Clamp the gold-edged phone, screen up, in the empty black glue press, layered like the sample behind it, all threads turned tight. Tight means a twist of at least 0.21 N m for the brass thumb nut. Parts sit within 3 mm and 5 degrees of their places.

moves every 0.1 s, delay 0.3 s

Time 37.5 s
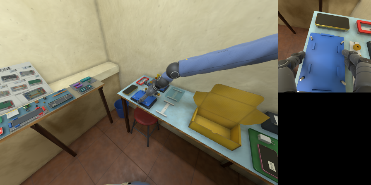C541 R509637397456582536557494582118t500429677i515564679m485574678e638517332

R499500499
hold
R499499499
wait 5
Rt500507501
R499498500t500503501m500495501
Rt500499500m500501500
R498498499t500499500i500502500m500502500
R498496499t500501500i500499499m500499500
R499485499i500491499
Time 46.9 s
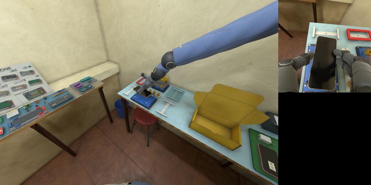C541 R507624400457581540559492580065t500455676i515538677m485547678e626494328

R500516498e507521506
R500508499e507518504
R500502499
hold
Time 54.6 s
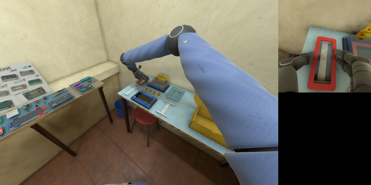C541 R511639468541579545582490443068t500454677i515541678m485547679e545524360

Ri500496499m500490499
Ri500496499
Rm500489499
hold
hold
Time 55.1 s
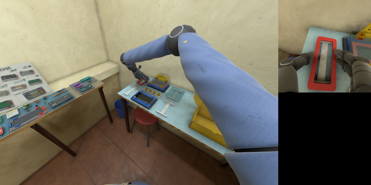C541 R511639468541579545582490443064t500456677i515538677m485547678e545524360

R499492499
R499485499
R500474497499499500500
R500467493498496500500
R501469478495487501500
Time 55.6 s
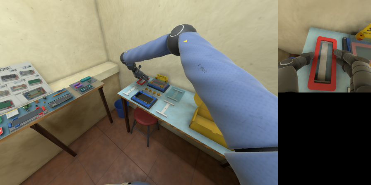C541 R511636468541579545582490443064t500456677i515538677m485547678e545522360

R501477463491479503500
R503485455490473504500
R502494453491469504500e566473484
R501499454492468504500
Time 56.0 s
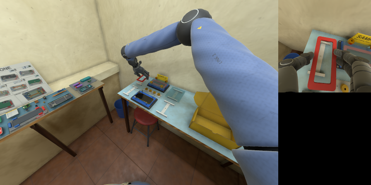C541 R511624459531583546591488460064t500456677i515538677m485547678e559508356

R500499457494468504500
R501499459497467504500
R501500458499467504500
R501500458501467505500
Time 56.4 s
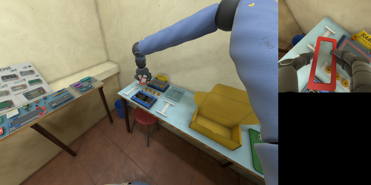C541 R511623440505589546599490507064t500456677i515537677m485547678e587497348

R501500457503467505500
R501500454505468505500e560511476
R500501452507470505500e557513475
R500503453508474505500e550516477
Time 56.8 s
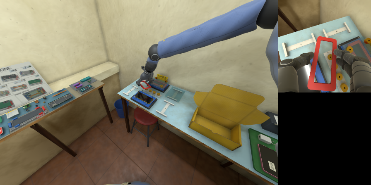C541 R510623422478587544585494553064t500456677i515537677m485547678e613497338

R500506458507480504500e542519481
R499512468504489502500
R499520479501496501500
R498520489
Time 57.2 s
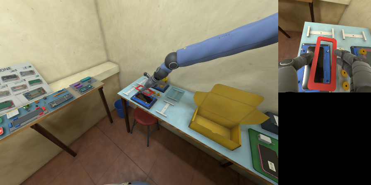C541 R510624403457580542560490580064t500456677i515537677m485547678e633501328

R499517496
R499509499
hold
R499498499
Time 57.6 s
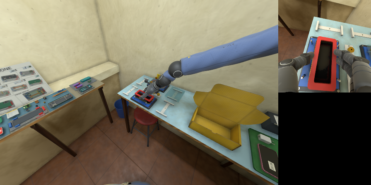C541 R510632397455579541557490582064t500456677i515537677m485547678e636507329

hold
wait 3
R498498499
hold
hold
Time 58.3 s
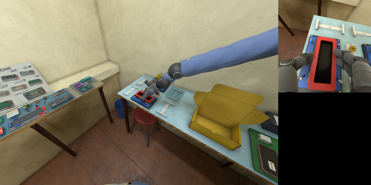C541 R510633397455579541557490582064t500456677i515537677m485547678e636508329

R499499500
hold
R498500498
R497500497501499499500
R497501497
R498502498
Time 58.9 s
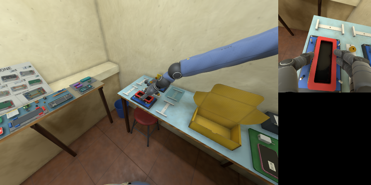C541 R509633397455579541557490582064t500456677i515537677m485547678e635508330

R499503499
R499502499
R499501499
R499500499
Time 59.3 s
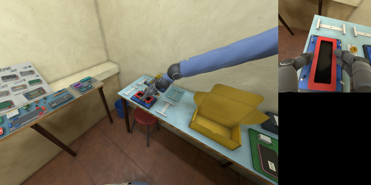C541 R509634397455579541556489582064t500456677i515537677m485547678e635509330

R499500499
hold
R499499499
hold
hold
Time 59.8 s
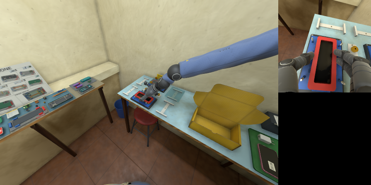C541 R509635397455579541556489582064t500456677i515537677m485548678e635509330

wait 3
R499498500t500504499m500494499
Rt500501500m500499500
R499498499t500499500i500501500m500501500
R499495499t500497500i500503500m500502500
R499484499t500496500i500505500m500503500
R502471500500501500500t500492500i500512500m500507500
R517465503496508499500t500485500i500520501m500515500
R533466506493517497500t500479500i500526501m500521500e504469480
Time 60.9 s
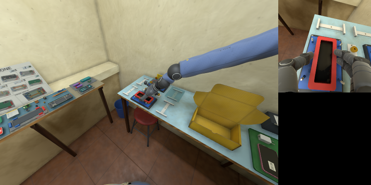C541 R509632396455579541556489582069t500453677i515540677m485550678e635507329

R545477509491525497500t500476500i500525501m500522500e501472483
R551490511490531496500t500481500i500523500m500520499e503489491
R552498512491534496500t500487500m500511499e504502498
R550500511493536496500t500492499m500504499
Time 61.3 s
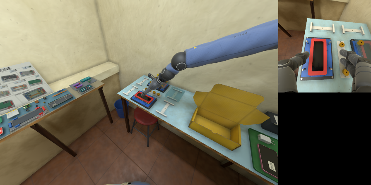C541 R522620399467584543573494568112t500433677i515565679m485570679e637496322

R547499509496536496500
R545499508498537495500
R546499509501537495500t500499500e485500512
R547499510504536495500t500501500e491510513
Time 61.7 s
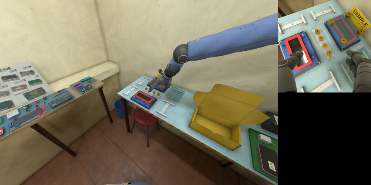C541 R545619404492589544597497523138t500419677i515579678m485580678e637494321

R550501510506534496500t500501500
R551503510507532496500e488504511
R544507509508526496500e485497510
R534513506507519496500e487502511
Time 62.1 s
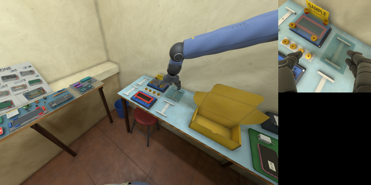C541 R567619408520587544595493470138t500419676i515579678m485580678e634495324

R520518503504511497500
R508520501502505498500
R502512500
R499503498501501499500
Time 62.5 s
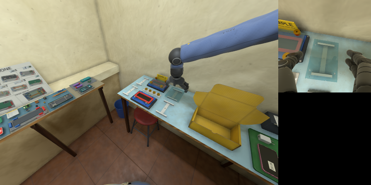C541 R583625411536583543582494443138t500419676i515579678m485580678e630496328

hold
hold
R499507500
R499516500
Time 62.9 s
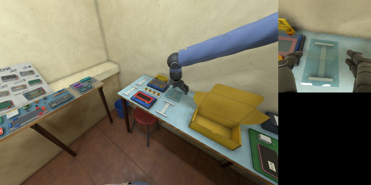C541 R583628411538582543581494441138t500419676i515579678m485580678e628498330

R498519500
R498517499
R498512499
R499509499
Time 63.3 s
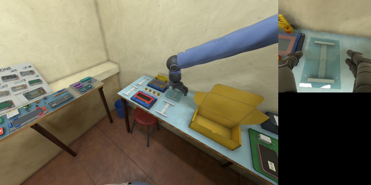C541 R583634411538582543581494441138t500419676i515579678m485580678e628502332

hold
R499500499
hold
Rt500508500i500492500m500491500
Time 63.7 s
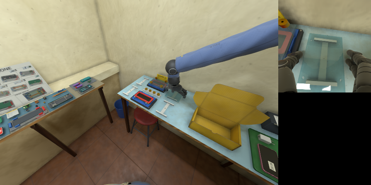C541 R583639411538582543581494441138t500419676i515579678m485580678e627505334

Rt500512500i500489500m500487500
Ri500489500m500488500
Rt500500501i500501500m500500501
Ri500502500m500497501
Rt500502502i500500501m500494502
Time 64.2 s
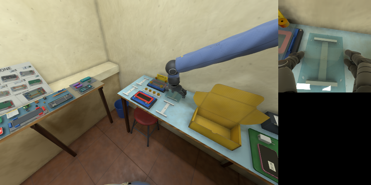C541 R583639411538582543581494441122t500426676i515570678m485572677e627505334

Rt500505502i500496501m500493501
Rt500506501
Rt500508500i500494500m500492500
hold
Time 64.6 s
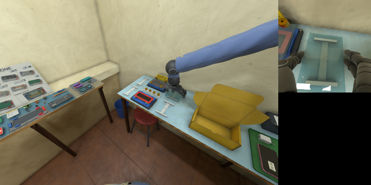C541 R583639411538582543581494441123t500425677i515570679m485572678e628505334

Rm500490501
Rt500508501i500497500m500488501
hold
Rt500509501
hold
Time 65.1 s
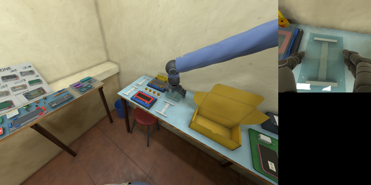C541 R583639411538582543581494441118t500427677i515563679m485572678e627505334

R499495500e500498499
R499489500e501494497
R498480499499499500500e504491493
R497472498499498500500e506486489
R488467497497493501500
R472469494494486501500
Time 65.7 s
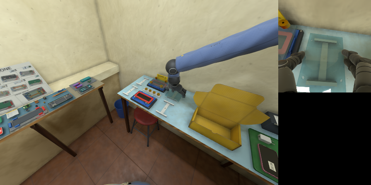C541 R583636412538582543581494442118t500427677i515563679m485572677e628502332

R461478491492479502500
R455490490492473503500e511498491
R455497490493470503500e514503492
R456498491494469503500e516508493
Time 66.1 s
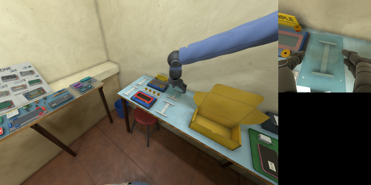C541 R574624410530585544589492456118t500427677i515563679m485572677e630495327

R458499491495468504500e519511492
R459498491498468505500e521513491
R459498490500468505500e520515493
R459499491502468505500e518518495
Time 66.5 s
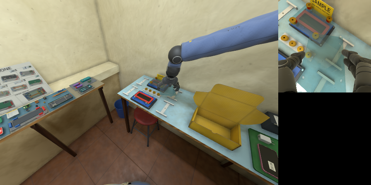C541 R555623406507590543600492500118t500427677i515563679m485572677e634496324

R458500491504469505500e516519497
R456500490506469505500e514520499
R456499490507472505500e510519502
R459500491507477505500
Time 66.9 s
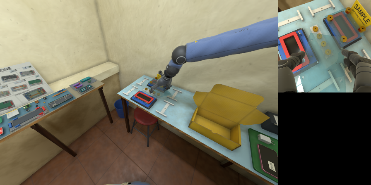C541 R537623403482589541589497546118t500427677i515563679m485572677e640501323

R463501492506483504500
R468503493504488503500
R477507495503493502500
R487511497
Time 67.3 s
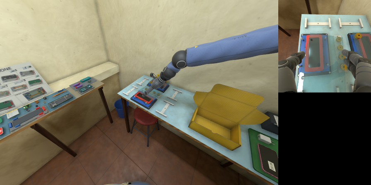C541 R518623399462584539565495575118t500427677i515563679m485572677e640507325

R494510497500499501500
hold
R499499499
hold
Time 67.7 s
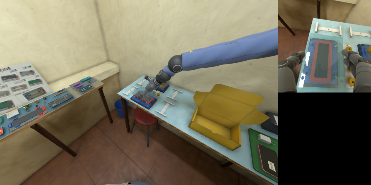C541 R510627397457582538559494581118t500427677i515563679m485572677e639511329

hold
R499499499501500500500
R499500498502500501500
R499501497e505505498
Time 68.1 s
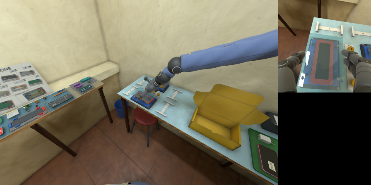C541 R509628397456582537558494581118t500427677i515563679m485572677e639512329

R499503497e502504500
R499504499500499500500e502505501
R499504499e502506501
R500504499e501506501
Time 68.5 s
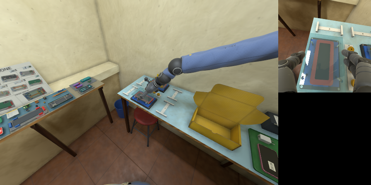C541 R509628397455581539558493581118t500427677i515563679m485572677e639513328

R499504499e502506501
R499504499e502506501
R499504499e501506501
R499503499e501505501
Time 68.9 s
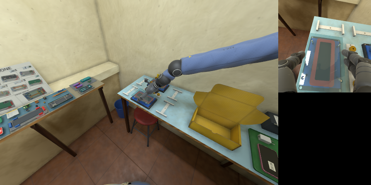C541 R509631397455581538558493581118t500427677i515563679m485572677e640514329

R499501499e503504500
Re502503500
R499500499
hold
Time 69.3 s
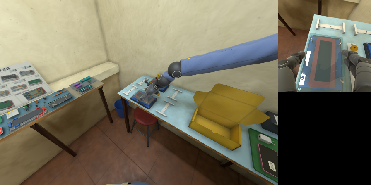C541 R509633397455581538558493581118t500427677i515563679m485572677e639516330

hold
Rt500506501m500490502
Rt500502500m500497500
R499498499t500499500i500501500m500501500
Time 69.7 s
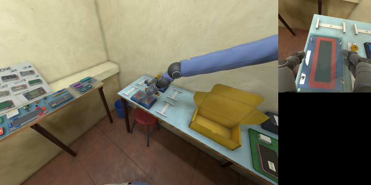C541 R509634397455581538558493581119t500427677i515563679m485573677e639516330

Rt500498500i500503500m500502500
R499495500t500497500i500504500m500503500
R499493500t500496500i500505500m500504500
R499491499t500492500i500513500m500506501
R499491499t500504500i500499499m500493501
R499489499t500517500i500492499m500486501
R499488500t500517500i500492499m500488500
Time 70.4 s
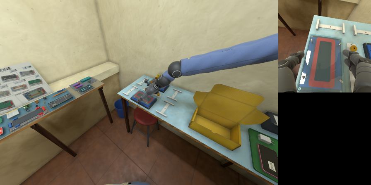C541 R509632397455581538558493581129t500422677i515569679m485578677e640515329

R499487501t500511500i500490500m500489500
R500487502i500489500m500489500
R500486504499501499500t500502500i500489500m500488500e496490498
R500486507497501498500t500504500i500489500m500488500
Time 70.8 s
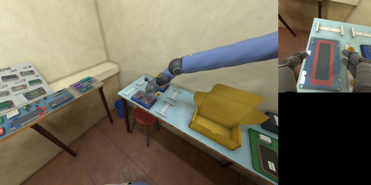C541 R509627397455581538558493581105t500436677i515563678m485566678e640512328

R500487511496501496500t500507500i500489500m500488500
R501489513495501495500t500509500i500488500m500488500
R502491515495501494500t500509500i500488500m500488500
R502493516494501494500t500509500i500488500m500488500
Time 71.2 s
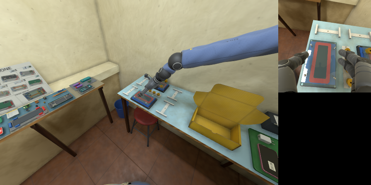C541 R510622401458583536559495581088t500440677i515550678m485552678e637506328

R502495516494502493500t500511500i500487500m500488500
R502497516494502492500t500511500i500489500m500488500
R501498516493502492500t500512500i500494500m500495500
R501498516493502493500t500512500i500496500m500494500
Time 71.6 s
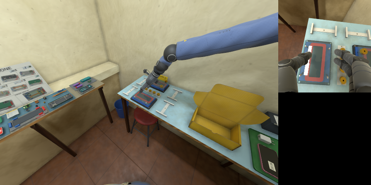C541 R512619407466590529560497580063t500451677i515536679m485538678e628501331

R502498516494501493500t500512500e469491512
R502498516494501492500t500502499i500496499m500495499
R502498516494502492500t500503500i500499500m500498500
R501499516494502492500t500503500
